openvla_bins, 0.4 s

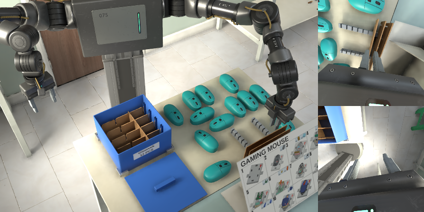R -433 -8 1350, 2 68 73, -74 50 -45, 68. L 466 77 1442, 1 68 73, 52 62 -59, 13. Base. Camera 2078, -2 -68 -73

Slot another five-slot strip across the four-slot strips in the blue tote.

128 128 128 128 128 128 157 128 132 133 128 128 128 29 128 128 128
